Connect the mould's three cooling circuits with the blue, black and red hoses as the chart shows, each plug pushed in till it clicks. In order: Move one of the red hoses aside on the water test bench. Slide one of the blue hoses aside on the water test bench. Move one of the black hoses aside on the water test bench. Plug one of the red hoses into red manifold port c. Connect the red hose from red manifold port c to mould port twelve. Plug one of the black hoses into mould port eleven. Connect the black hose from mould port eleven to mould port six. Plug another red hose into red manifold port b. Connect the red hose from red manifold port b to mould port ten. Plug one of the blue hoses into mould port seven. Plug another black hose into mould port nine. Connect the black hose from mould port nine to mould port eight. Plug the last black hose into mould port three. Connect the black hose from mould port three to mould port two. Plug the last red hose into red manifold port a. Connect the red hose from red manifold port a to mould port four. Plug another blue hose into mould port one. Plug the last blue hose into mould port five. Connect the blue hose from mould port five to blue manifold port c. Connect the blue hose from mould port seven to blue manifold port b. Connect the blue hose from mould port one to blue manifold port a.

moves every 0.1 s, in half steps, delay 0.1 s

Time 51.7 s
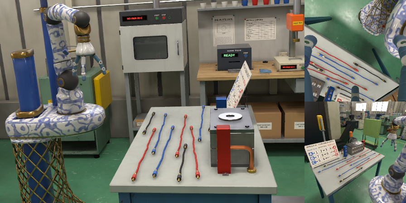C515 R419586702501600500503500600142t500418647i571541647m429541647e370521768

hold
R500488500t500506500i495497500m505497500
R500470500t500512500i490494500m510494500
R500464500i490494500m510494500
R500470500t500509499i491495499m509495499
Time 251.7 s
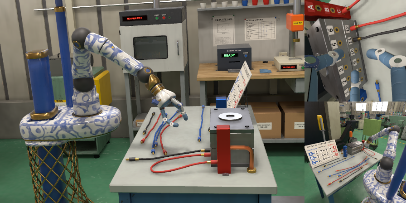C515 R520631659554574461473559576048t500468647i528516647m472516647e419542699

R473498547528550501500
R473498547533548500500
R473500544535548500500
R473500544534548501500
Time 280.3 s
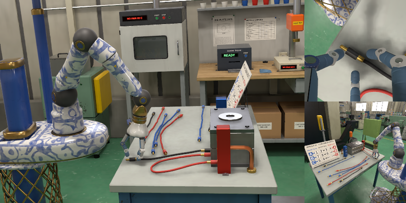C515 R470668649482598501598518498048t500468647i528516646m472516646e432542641

R500506500
hold
hold
hold
R499504501
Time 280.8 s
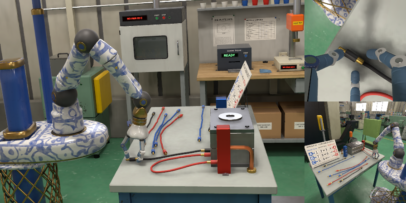C515 R471668649482598501598518497048t500468647i528516646m472516646e432543641

R497508500
R497508500
R500508500
hold
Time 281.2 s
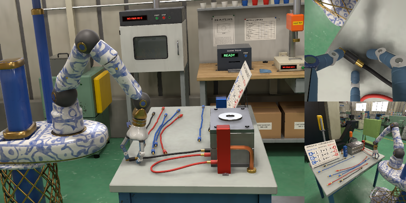C515 R470670649482598501598518497048t500468647i528516646m472516646e433543641

hold
R500506500
hold
Rt500501499i500501501
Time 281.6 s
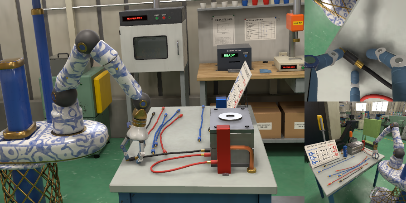C515 R470670649482598501598518497048t500467647i528515646m472515646e433543641

Rm501501501
R500504500t500502499
hold
hold
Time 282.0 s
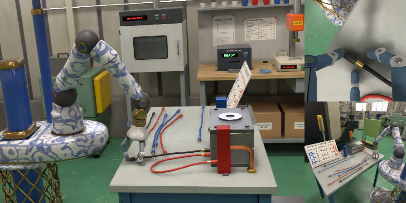C515 R470670649482598501598518497048t500467646i528515646m472515646e433543641

R501506501500500503500t500499500i496499500m503499500
R501506501500500508500i492496500m508496500
R501506499500500508500i489495500m511495500
R501506499500500508500i490495500m510495500
